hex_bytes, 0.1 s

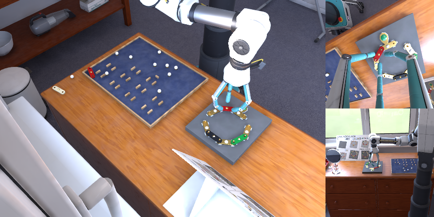R 202 783 643, -2 100 5, -16 5 -99, 34, tips 0 -23 199, 20 11 199, -20 12 199. Base. Camera 837, -2 78 63, 100 3 0

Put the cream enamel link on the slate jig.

6E97F27F07FB807825CE1800800800800800800800800800800800800
